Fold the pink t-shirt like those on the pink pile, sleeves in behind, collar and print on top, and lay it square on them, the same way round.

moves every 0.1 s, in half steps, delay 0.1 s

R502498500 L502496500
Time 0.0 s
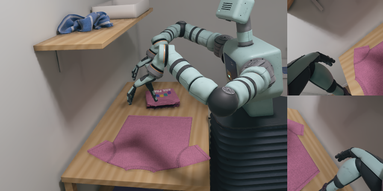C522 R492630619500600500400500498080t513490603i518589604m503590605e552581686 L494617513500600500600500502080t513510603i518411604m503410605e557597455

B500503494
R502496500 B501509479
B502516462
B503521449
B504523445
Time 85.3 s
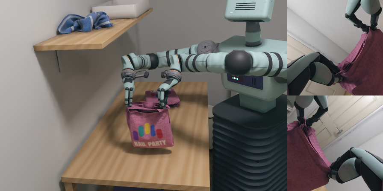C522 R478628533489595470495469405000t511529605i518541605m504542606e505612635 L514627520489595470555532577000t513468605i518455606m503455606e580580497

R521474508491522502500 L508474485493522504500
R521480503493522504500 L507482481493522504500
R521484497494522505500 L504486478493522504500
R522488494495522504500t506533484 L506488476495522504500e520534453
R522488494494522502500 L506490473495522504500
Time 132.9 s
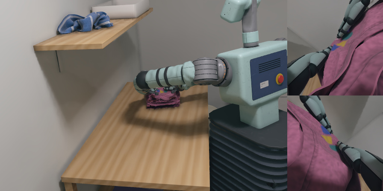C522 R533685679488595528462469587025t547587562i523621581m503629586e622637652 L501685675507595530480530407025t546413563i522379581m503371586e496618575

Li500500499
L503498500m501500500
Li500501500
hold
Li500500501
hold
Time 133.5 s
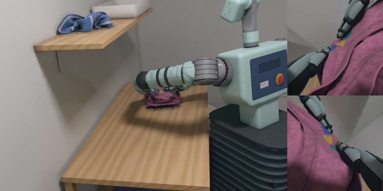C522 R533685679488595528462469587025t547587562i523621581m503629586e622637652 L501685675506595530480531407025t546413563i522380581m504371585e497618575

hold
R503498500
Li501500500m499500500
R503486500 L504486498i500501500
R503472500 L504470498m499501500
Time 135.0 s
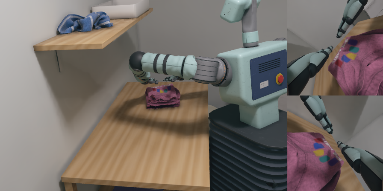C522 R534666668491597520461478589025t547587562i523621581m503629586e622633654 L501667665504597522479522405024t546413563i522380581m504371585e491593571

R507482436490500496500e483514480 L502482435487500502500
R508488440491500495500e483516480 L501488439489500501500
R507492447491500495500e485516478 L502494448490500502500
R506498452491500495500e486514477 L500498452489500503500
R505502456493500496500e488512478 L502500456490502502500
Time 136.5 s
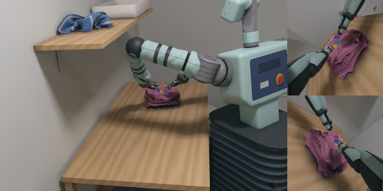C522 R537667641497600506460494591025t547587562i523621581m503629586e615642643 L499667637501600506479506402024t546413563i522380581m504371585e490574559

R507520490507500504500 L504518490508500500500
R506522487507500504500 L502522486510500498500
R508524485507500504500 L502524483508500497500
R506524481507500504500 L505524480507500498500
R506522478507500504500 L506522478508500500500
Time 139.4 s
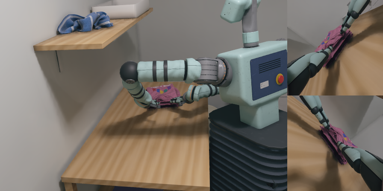C522 R539685627490597522461476589025t547587562i523621581m503629586e618652635 L501685623505597523479524405024t546413563i522380581m504371585e483596541

R504470487 L505478494
R503462484 L504472493
R505458488e492500490 L504470490
R508456494500498500500e496498499 L505470491
R513458498500496500500e501500501 L505470488
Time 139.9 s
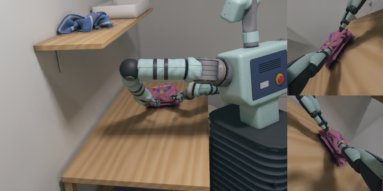C522 R540677624490597521461476589025t547587562i523621581m503629586e617653632 L501680622505597523479524405024t546413563i522380581m504371585e483591539

R520458502500494500500 L505472486503496500500
R529456504500492500500 L508474483507492498500
R538456505499492499500 L507474480510492498500
R547458508500494497500 L506474478508490500500
R553460513501494499500 L506478478508490500500
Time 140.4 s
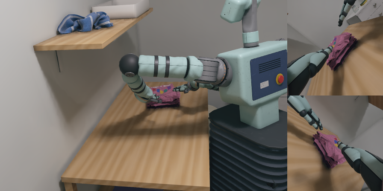C522 R546666625489597519455478587025t547587562i523621581m503629586e621656632 L501673618505596528484528405024t546413563i522380581m504371585e484586533

R560464517500494500500e537522504 L506480478508492500500
R565470521499494499500e541522505 L505482477508492500500
R565474524499494499500e544522499 L505484477508492500500
R565480524499494499500e545518501 L506488478507492498500
R562484524501496499500 L507490480506492500500
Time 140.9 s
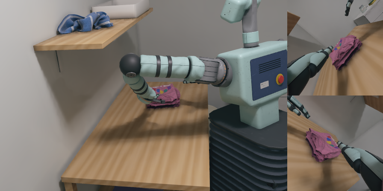C522 R562657630488598518450479584025t547587562i523621581m503629586e632663631 L502668612502593536492536407024t546413563i522380581m504371585e485584525

R555488526501496499500 L505492483506494500500
R546492523 L505494486506496500500
R529494513 L502496491
R510496504
hold
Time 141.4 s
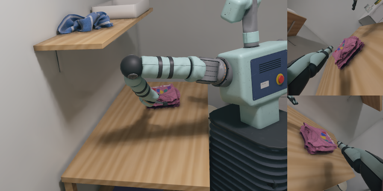C522 R575654636488598517447479582025t547587562i523621581m503629586e643666633 L503667608501591541497541409024t546413563i522380581m504371585e486584520

hold
hold
hold
hold
hold
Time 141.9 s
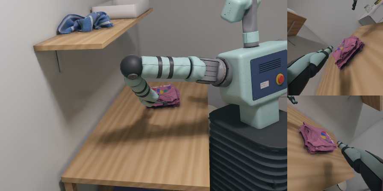C522 R575654636488598518447479582025t547587562i523621581m503629586e643666633 L503667608501591541497541409024t546413563i522380581m504371585e486584520

hold
hold
hold
hold
hold
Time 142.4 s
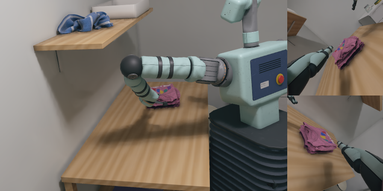C522 R575654636488598518447479582025t547587562i523621581m503629586e643666633 L503667608501591541497541409024t546413563i522380581m504371585e486584520

done
